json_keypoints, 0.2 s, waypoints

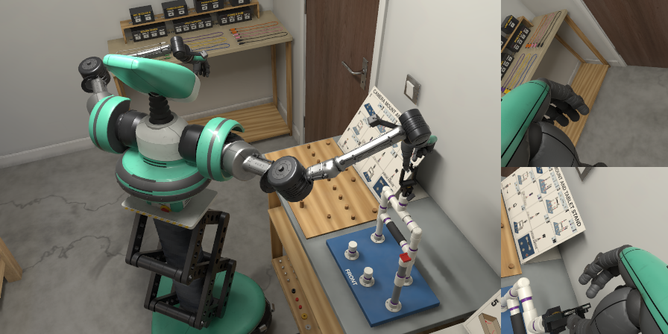R 117 -742 448, 0 -1 -100, 99 -11 0, 34, tips 15 26 124, 21 80 125, 4 69 125, -9 33 67, -20 34 61. L 533 156 309, 0 0 -100, -100 1 0, 60, tips 15 -9 124, 21 -84 125, 4 -84 125, -13 -85 122, -28 -87 109. Base. Camera -902 -783 1298, 66 35 -66, 41 -91 -7
{"right": {"points": [116.4, -740.4, 568.0, 89.9, -738.8, 448.0, 143.3, -744.5, 448.1], "thumb": [14.8, 25.8, 124.4], "index": [21.0, 79.9, 125.0], "middle": [4.0, 69.0, 125.1], "ring": [-9.2, 33.0, 67.4], "little": [-19.7, 34.3, 60.6]}, "left": {"points": [533.2, 156.2, 428.5, 493.1, 156.2, 308.5, 573.5, 155.7, 308.6], "thumb": [15.2, -8.8, 124.1], "index": [20.8, -84.3, 125.3], "middle": [3.9, -84.1, 125.3], "ring": [-12.8, -84.9, 121.7], "little": [-28.0, -87.0, 109.0]}, "base": [0.0, 0.0, 0.000]}

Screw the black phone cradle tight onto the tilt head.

{"right": {"points": [116.0, -739.7, 557.1, 89.4, -743.7, 437.1, 142.3, -736.8, 437.0], "thumb": [14.2, 25.8, 124.3], "index": [20.9, 79.8, 124.9], "middle": [4.5, 69.3, 125.1], "ring": [-9.5, 32.9, 67.4], "little": [-19.3, 34.5, 60.9]}, "left": {"points": [533.6, 156.9, 428.0, 493.5, 156.8, 308.0, 573.6, 156.3, 308.0], "thumb": [15.3, -8.8, 124.1], "index": [20.5, -84.4, 125.3], "middle": [3.7, -84.6, 125.3], "ring": [-12.8, -85.1, 121.7], "little": [-28.0, -86.5, 109.1]}, "base": [0.0, -0.1, 0.000]}
